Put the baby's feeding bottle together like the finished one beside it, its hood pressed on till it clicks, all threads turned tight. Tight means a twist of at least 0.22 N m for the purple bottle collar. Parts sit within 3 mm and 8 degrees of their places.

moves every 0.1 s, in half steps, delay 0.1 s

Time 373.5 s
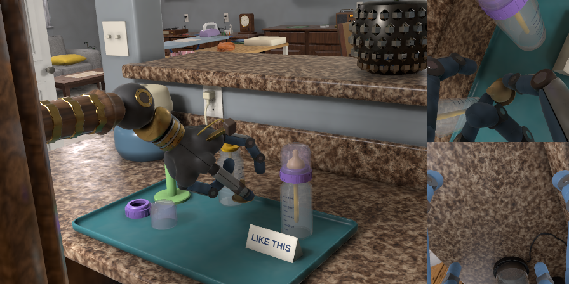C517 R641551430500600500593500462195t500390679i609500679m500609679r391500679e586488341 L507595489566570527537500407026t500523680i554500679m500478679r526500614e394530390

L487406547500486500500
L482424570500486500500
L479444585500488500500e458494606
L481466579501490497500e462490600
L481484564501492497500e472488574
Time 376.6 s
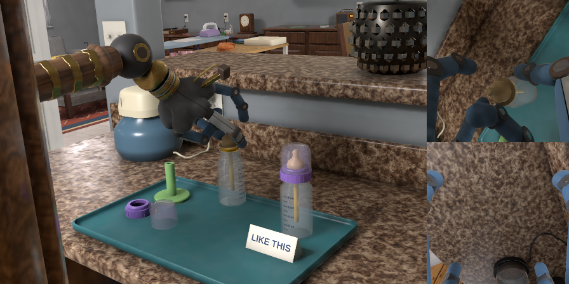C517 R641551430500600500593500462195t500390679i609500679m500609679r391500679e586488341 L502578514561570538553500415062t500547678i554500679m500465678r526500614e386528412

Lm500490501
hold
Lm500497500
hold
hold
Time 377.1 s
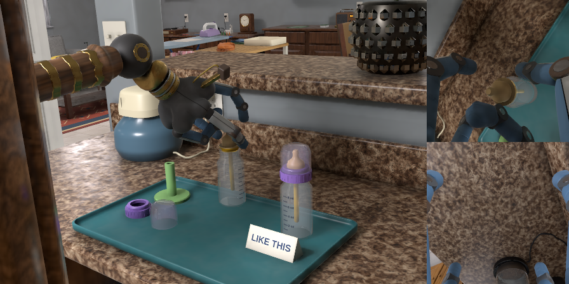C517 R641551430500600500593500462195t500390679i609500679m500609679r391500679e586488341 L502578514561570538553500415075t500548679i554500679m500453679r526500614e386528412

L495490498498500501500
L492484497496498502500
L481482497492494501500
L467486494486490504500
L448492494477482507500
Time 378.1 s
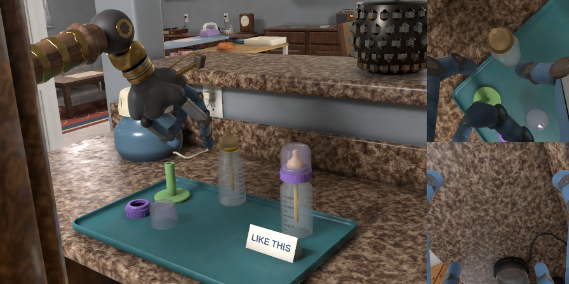C517 R641551430500600500593500462195t500390679i609500679m500609679r391500679e586488341 L480579511541587526576482437075t500548679i554500679m500453679r526500614e386529411

L411526489466462523500
L411528489469462524500
L424536490471462525500
L436542492474462526500
L455546495480466524500
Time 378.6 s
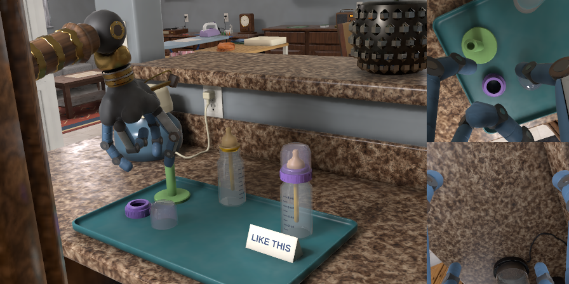C517 R641551430500600500593500462195t500390679i609500679m500609679r391500679e586488341 L457588508515598509596488474075t500548679i554500679m500453679r526500614e383527417

L471544497484470520500
L485534495489480515500
L493522499493488509500
L497510499497494503500
L497502499
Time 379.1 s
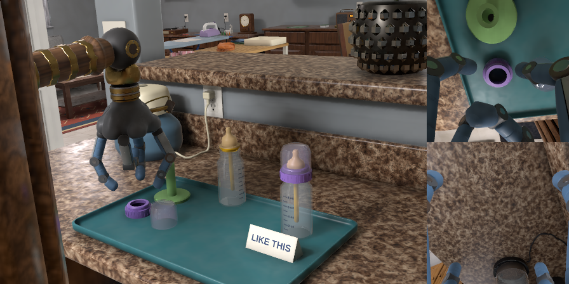C517 R641551430500600500593500462195t500390679i609500679m500609679r391500679e586488341 L451598508500600499600500495075t500548679i554500679m500453679r526500614e384524427

L497500497
hold
Lt500499500i492500500r487500526
Lr437500563
Li494500500r439500556
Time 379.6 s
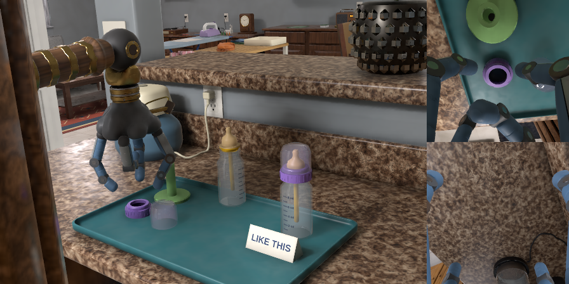C517 R641551430500600500593500462195t500390679i609500679m500609679r391500679e586488341 L451598508500600499600500495075t500547679i551500679m500453679r520500629e384524427

Lr448500531
Lr471500510
hold
hold
L497508499
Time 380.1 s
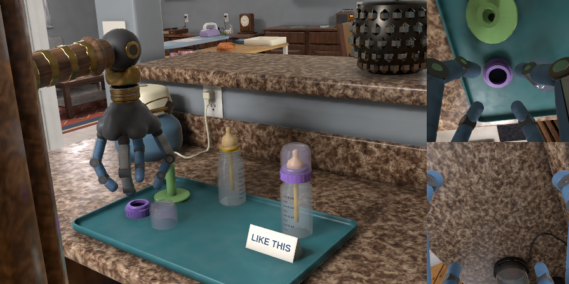C517 R641551430500600500593500462195t500390679i609500679m500609679r391500679e586488341 L451598508500600499600500495075t500547679i547500679m500453679r455500678e384524427

L497518499
L497530499
L497538499502500499500
L497540499e499496509
L497536497e498496512
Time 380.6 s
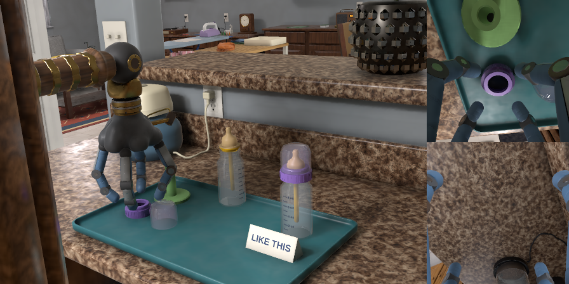C517 R641551430500600500593500462195t500390679i609500679m500609679r391500679e586488341 L452604508500600500600500495075t500547679i547500679m500453679r454500678e385524427

L496524500
L497512499
L497504499
hold
hold
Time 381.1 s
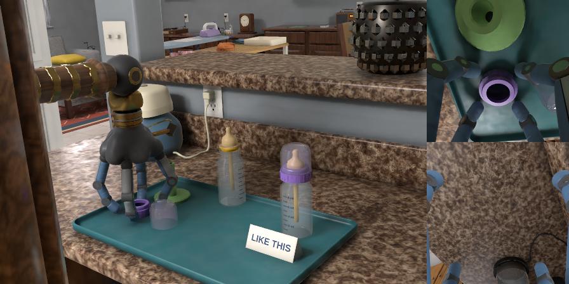C517 R641551430500600500593500462195t500390679i609500679m500609679r391500679e586488341 L451611508500600500600500495075t500547679i547500679m500453679r454500678e385524428

hold
Lt500494499i495500500m500505500r504500500
hold
Lt500494500i495500500m500505500r504500500
Lt500496500i495500500m500505500r504500500
Lt500496500i495500500m500505500r504500500
Lt500495500i495500500m500505500r504500500
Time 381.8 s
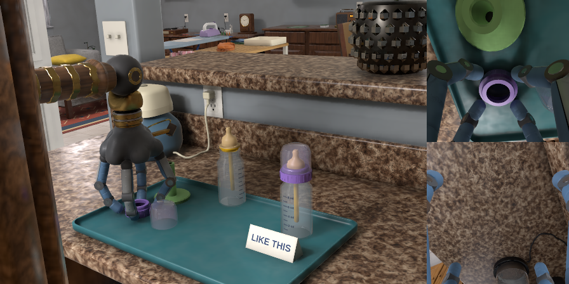C517 R641551430500600500593500462195t500390679i609500679m500609679r391500679e586488341 L451611508500600500600500495062t500540679i541500679m500459679r458500679e385524428

Lt500495500i495500500m500505500r504500500
Lt500495500i495500500m500505500r504500500
Lt500501500i500500499m500500499r504500501
Lt500496499i494500498m500506498r504500499
Lt500490496i486500494m500514494r511500495
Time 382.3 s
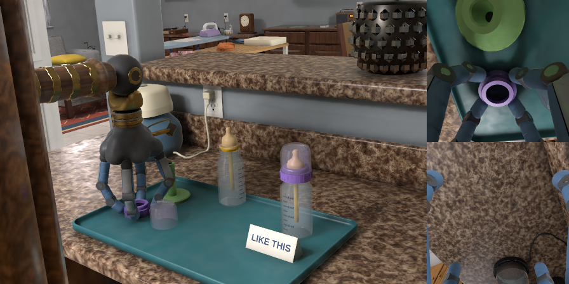C517 R641551430500600500593500462195t500390679i609500679m500609679r391500679e586488341 L451610508500600500600500495055t500536679i537500679m500462679r463500680e385524428

Lt500485493i479500491m500521491r518500491
L497492499t500485493i479501491m500522491r520500491
L497482499i479501491
L499464498r518500492
L503442497500498500500
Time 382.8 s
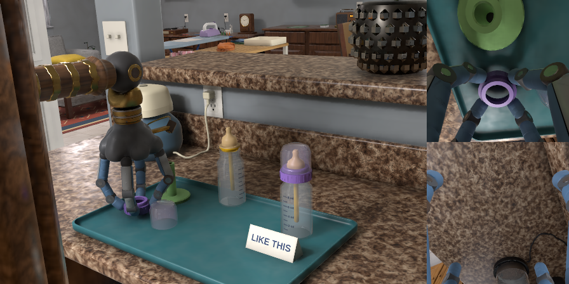C517 R641551430500600500593500462195t500390679i609500679m500609679r391500679e586488341 L451608508500600500600500495051t500534679i536499679m500464679r464500678e385524428

L515424500500494500500
L532412504500492500500
L552410506501492502500e514476559
L574416510498490501500
L585422512498488501500
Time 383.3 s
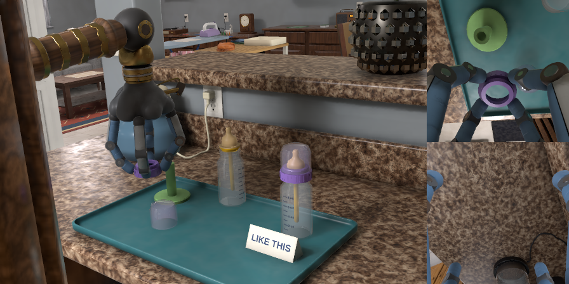C517 R641551430500600500593500462195t500390679i609500679m500609679r391500679e586488341 L461586509500600501600500501051t500534679i535499679m500464679r464500678e386522433

L592424514500490500500
L594426513499490498500
L595424510499490498500e564446571
L591430510499490498500e566444564
L583442511501488497500e566448550
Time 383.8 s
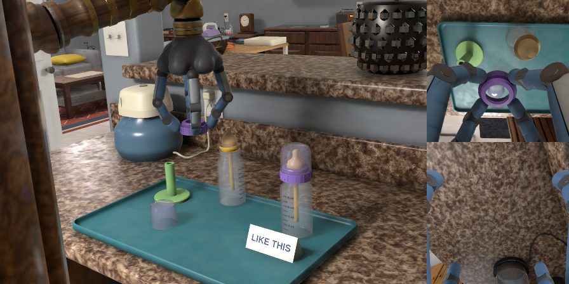C517 R641551430500600500593500462195t500390679i609500679m500609679r391500679e586488341 L488566512499600500599501512051t500534679i535499679m500464679r464500678e400510452

L568466508501490497500
L548492506499492498500
L528512504499494498500
L509522501502494499500
L500518500
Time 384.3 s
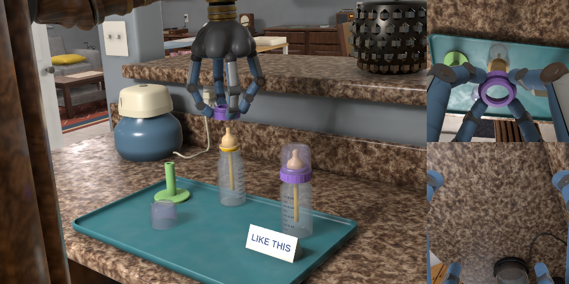C517 R641551430500600500593500462195t500390679i609500679m500609679r391500679e586488341 L502561514499600500598501519051t500534679i535499679m500464679r464500678e414501459

L497508497
hold
hold
hold
L497508499i480502491r519499491
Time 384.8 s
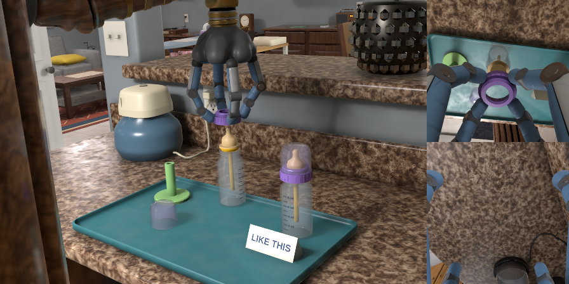C517 R641551430500600500593500462195t500390679i609500679m500609679r391500679e586488341 L503564514500600501598500521051t500534679i535499679m500464679r464500678e414502458

L498518501499498498500
L498530501499496498500
L498542501500494500500
L498548501500494500500
L498544501
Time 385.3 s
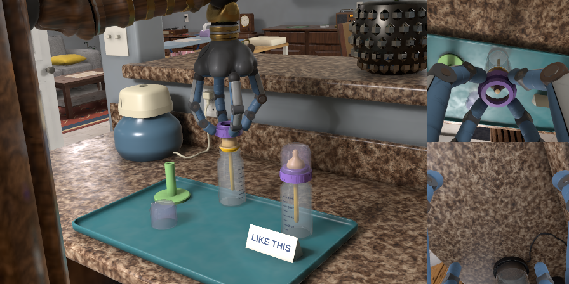C517 R641551430500600500593500462195t500390679i609500679m500609679r391500679e586488341 L503571515500600500597500524051t500534679i536500679m500464679r465500678e415502457

L497536499501496497500
L497526497e504496505
L495514498e505494507
L496504500e509494505
Le509494505
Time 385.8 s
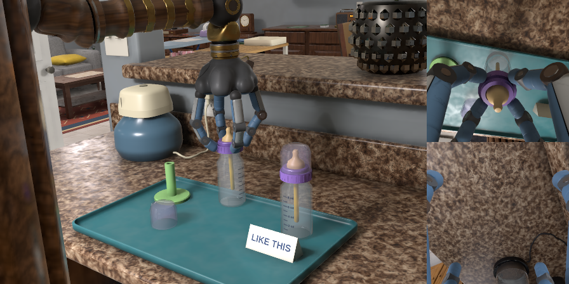C517 R641551430500600500593500462195t500390679i609500679m500609679r391500679e586488341 L503580515500600500596500527051t500534679i536500679m500464679r465500678e416502457

hold
L497498499
hold
Lt500483493i475501489m499526488r522500490
L497502497t500477488i466501482m499535481r531500483
L497508497500502500500t500476487i465501481m499536480r532500482
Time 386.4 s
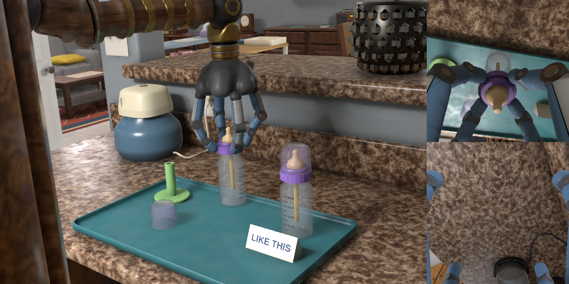C517 R641551430500600500593500462195t500390679i609500679m500609679r391500679e586488341 L503581515501600500596499526050t500534679i536500679m500464679r465500678e416502456

L497514497
L497518497500504500500
L495520498500516500500
L496524500498532501500
L496524500498548501500
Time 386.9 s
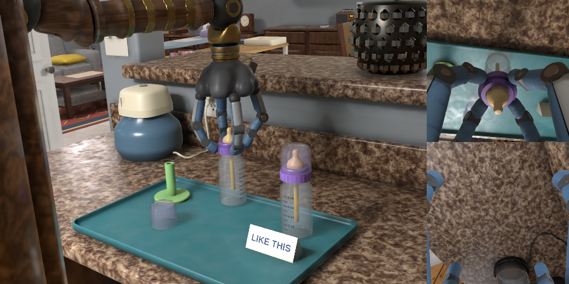C517 R641551430500600500593500462195t500390679i609500679m500609679r391500679e586488341 L504581515501600501598499521050t500534678i535499678m500464678r465501677e416502457

L495526498500558500500
L492526497500564500500
L490526498500566500500
L491526499498566501500
L493526499498566501500
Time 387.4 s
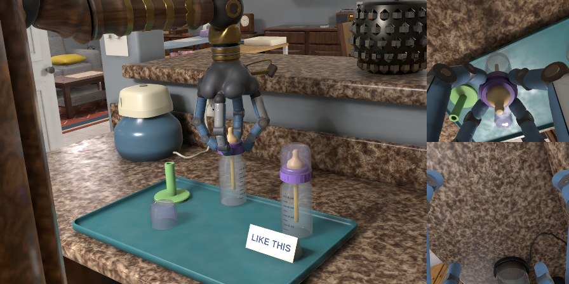C517 R641551430500600500593500462195t500390679i609500679m500609679r391500679e586488341 L504581515501600500592499462050t500534678i534499678m499465677r464502677e415500459

L492526497500566500500
L490526498500566500500
L491526499501566502500
L493526499501566502500
L493526499500566500500
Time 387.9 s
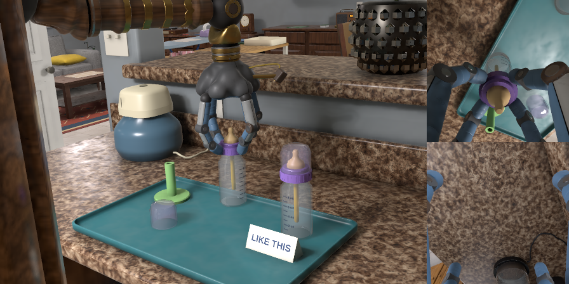C517 R641551430500600500593500462195t500390679i609500679m500609679r391500679e586488341 L504582515501600500558500418050t500535678i534500678m499465677r465502677e414498462

L491526499500566500500
L491526499501566502500
L491526499501566502500
L491526499500566500500
L491526499500564500500
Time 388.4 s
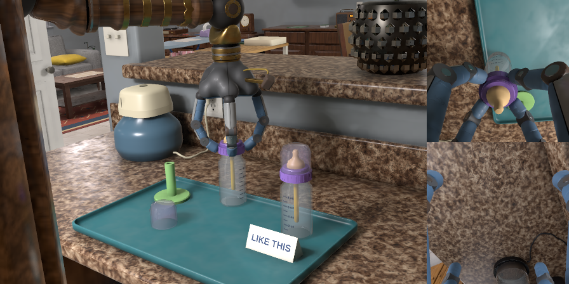C517 R641551430500600500593500462195t500390679i609500679m500609679r391500679e586488341 L504582515500600500499500400050t500535678i535500678m499465677r465502677e413496464

L493526499500566500500
L493526499502566499500
L493526499502566499500
L493526499503566501500
L493526499501566502500
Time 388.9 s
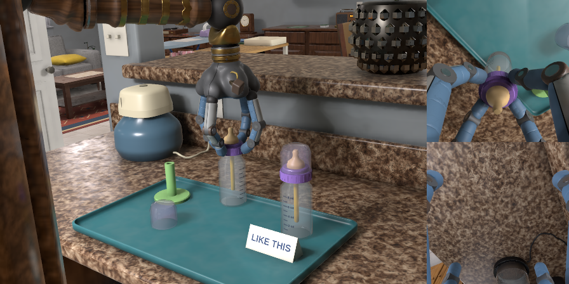C517 R641551430500600500593500462195t500390679i609500679m500609679r391500679e586488341 L504582515501600500436500423050t500534678i535500678m499465677r465502676e412494467

L493526499500566500500
L493526499502566499500
L493526499502566499500
L493526499500566500500
L493526499500566500500
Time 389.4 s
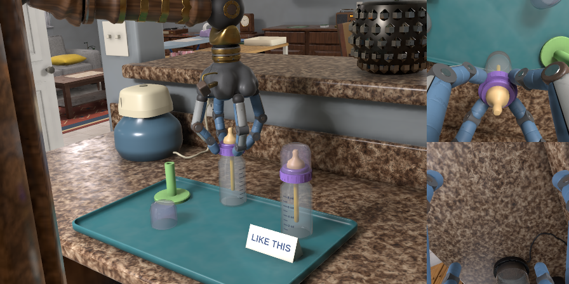C517 R641551430500600500593500462195t500390679i609500679m500609679r391500679e586488341 L504582515500600500403500475050t500534678i535499678m499465677r465502677e412492470

L496526500501566497500
L495524498502566499500
L495526498502566499500
L496526500502566499500
L495524498500566500500
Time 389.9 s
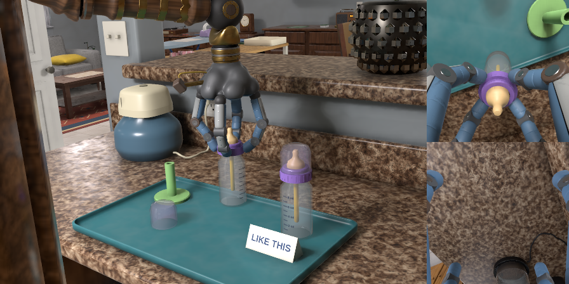C517 R641551430500600500593500462195t500390679i609500679m500609679r391500679e586488341 L503582515500600500407500536050t500534678i535499677m499465677r465502677e411489472

L495526498500568500500
L495526498501568497500
L495526498501566497500
L495524498500566500500
L497524497500566500500
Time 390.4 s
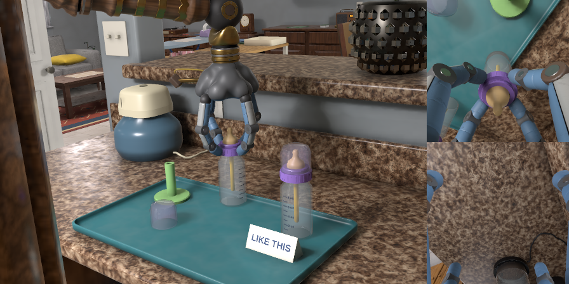C517 R641551430500600500593500462195t500390679i609500679m500609679r391500679e586488341 L503582515500600500440500580050t500534678i535499677m499465677r465502677e410486474

L497526497501566497500
L495526498501568497500
L497526497500568500500
L497526497500566500500
L496524495499566498500
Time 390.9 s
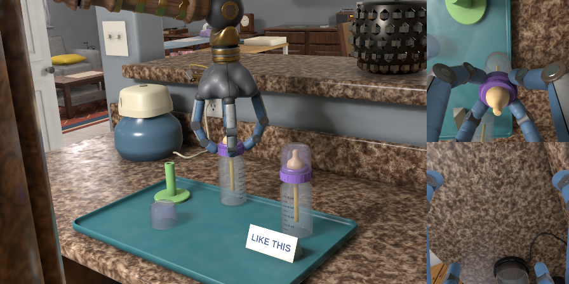C517 R641551430500600500593500462195t500390679i609500679m500609679r391500679e586488341 L504582515500600500504500600050t500534678i534499677m499465677r465502677e411483477

L496526495499566498500
L496526495500566500500
L496526495500562500500
L496526495499550498500
L494524496499538498500
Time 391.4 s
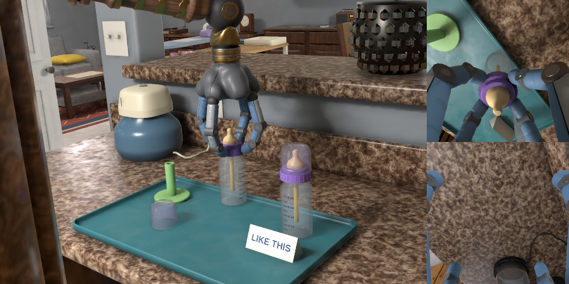C517 R641551430500600500593500462195t500390679i609500679m500609679r391500679e586488341 L504582515500600500559500581050t500534678i534499677m499465677r465502677e411481478

L494526496500528500500
L496526495500522500500
hold
hold
L497500499t500477489i468501483m501533483r531498485
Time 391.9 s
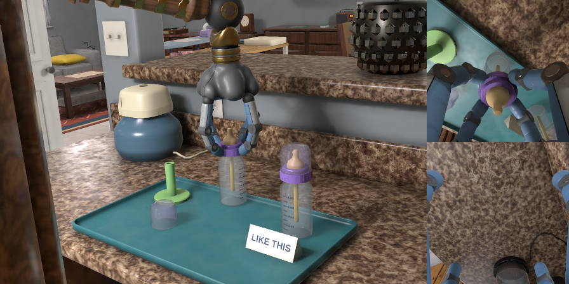C517 R641551430500600500593500462195t500390679i609500679m500609679r391500679e586488341 L504582515500600500573500568050t500534678i534499677m499465677r465502677e411480479

L497508497t500489495i484501493m501517493r516499494
L497516497499502498500t500500499i499500500m500501500r501500500
L493512494499504498500t500501500i501500500m500499500r499500500
L491506495t500501500i501500500m500499500
L495498498500502500500t500502500i501500500m500499500r499500500
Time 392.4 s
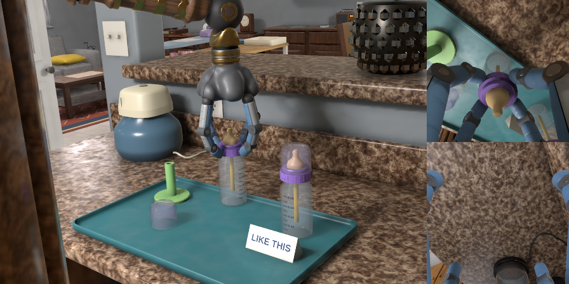C517 R641551430500600500593500462195t500390679i609500679m500609679r391500679e586488341 L504583515500600500574500567053t500536678i536498678m499463678r463502677e410480479

L497492497500500500500t500503500i502500500m500498500r498500500
L497492497502484499500t500507500i507501500m500494500r493499500
L497494497502462499500m501494501r492498501
L497498497500438500500t500504501i505501501r495498501
L497500497498420501500r499499501
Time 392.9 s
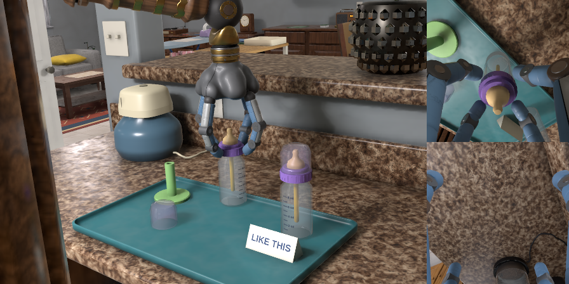C517 R641551430500600500593500462195t500390679i609500679m500609679r391500679e586488341 L503582515500600500560500580067t500543678i543499678m499457679r456501678e409481479

L496498500500414500500e512510488
L497498499500412500500
L497498499500412500500
L497500497500412500500
L497500497500412500500t500501500e512512488
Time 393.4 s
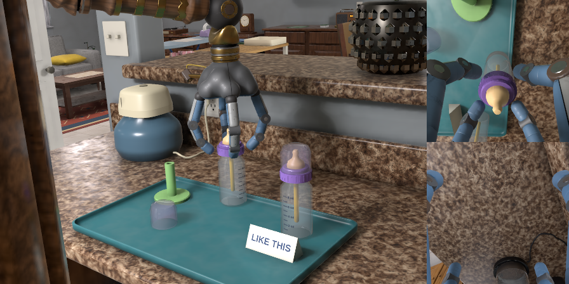C517 R641551430500600500593500462195t500390679i609500679m500609679r391500679e586488341 L503582515500600499481501598068t500544679i544499679m500456679r456500679e409486475

L497498497500412500500m500499500
L497498497500412500500
L497500497500412500500
L497500499501412502500
L497500497501412502500e517508489
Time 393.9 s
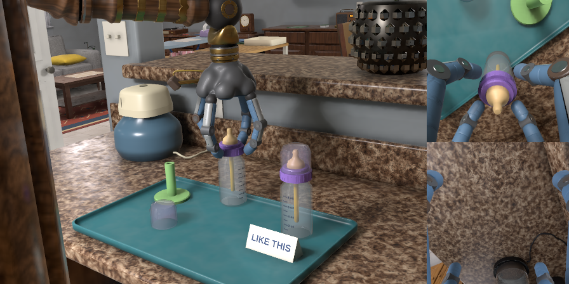C517 R641551430500600500593500462195t500390679i609500679m500609679r391500679e586488341 L503582515501600499419501558070t500545679i544499679m500455679r456500679e409491471

L497498499500412500500
L496498500500412500500
L497498497500410500500
L498498496500412500500
L497498497500412500500e515506489
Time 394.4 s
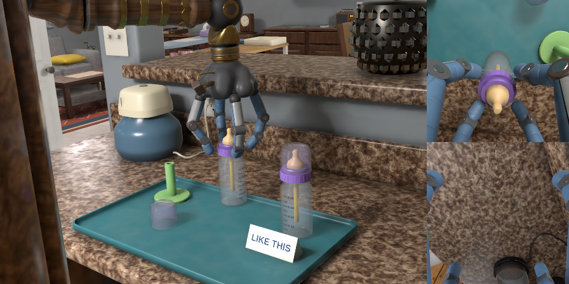C517 R641551430500600500593500462195t500390679i609500679m500609679r391500679e586488341 L503582515500600499405500468070t500545679i544499679m500455679r456500679e411495466

L496498500500412500500
L497500499500412500500
L497500497500412500500
L497498497500412500500
L497498497500412500500e517502489
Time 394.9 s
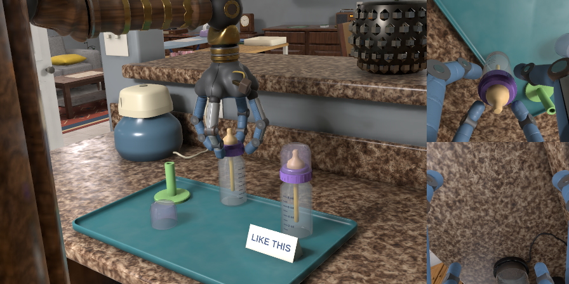C517 R641551430500600500593500462195t500390679i609500679m500609679r391500679e586488341 L503582515500600499461499408070t500545679i544499679m500455679r456500679e413499462

L497498499501412502500
L497498499501412502500
L497498497500412500500
L497498497502414499500
L497498497500432500500e511502495
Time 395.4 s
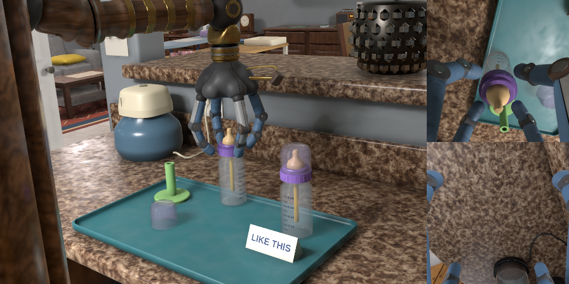C517 R641551430500600500593500462195t500390679i609500679m500609679r391500679e586488341 L503582515500600499543499410070t500545679i544499679m500455679r456500679e416502457

L497498497500452500500
L496498500500474500500
L497498499
hold
hold
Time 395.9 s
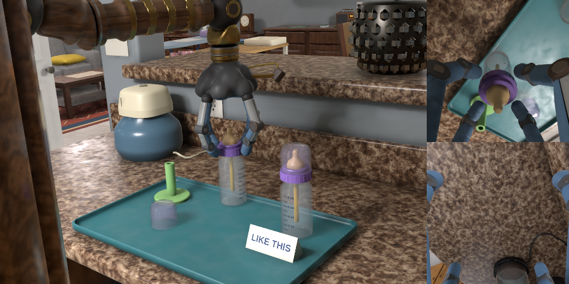C517 R641551430500600500593500462195t500390679i609500679m500609679r391500679e586488341 L503582515500600499569499427070t500545679i544499679m500455679r456500679e417503455

Lt500497500i497501500m500503500r502500500
L497498497t500495500i495501500m500506500r505500500
L497498497502502499500t500495500i495500500
Lt500495500i495500500m500506500r505500500
Lt500495500i495500500m500506500r505500500
L497500499500504500500t500495500i495500500m500506500r505500500
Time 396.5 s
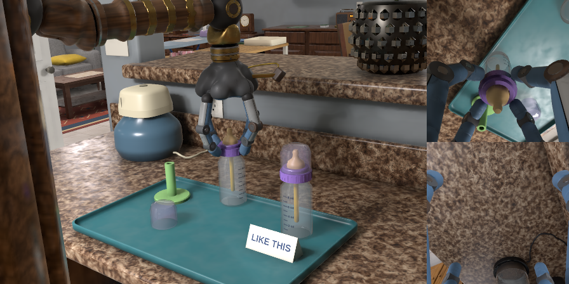C517 R641551430500600500593500462195t500390679i609500679m500609679r391500679e586488341 L503582515501600500568499427059t500539679i539500679m500461679r460500679e417503455

L497500499500510500500t500499500i495500500m500501500r505500500
L497504497500520500500t500494497i491500497m501510496r508500497
L495510498500532500500t500481491i474500487m501528486r525500487
L495514498500548500500t500470484i460500475m501542475r540499476
L497518497500560500500t500468482i456501472m502546471r543499473
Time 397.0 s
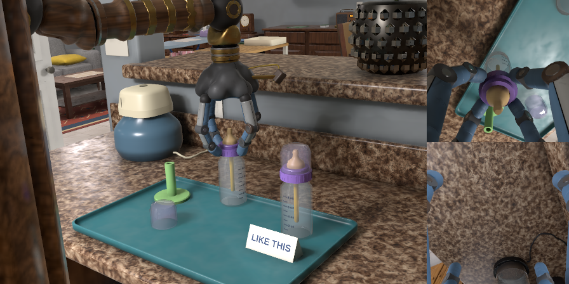C517 R641551430500600500593500462195t500390679i609500679m500609679r391500679e586488341 L503582515500600500559500419053t500537679i536500679m499464679r464500679e417503456

L495522498500564500500
L495528498500566500500i457500473m501545472
L495532498500564500500
L495536498498550501500
L494540496498534501500
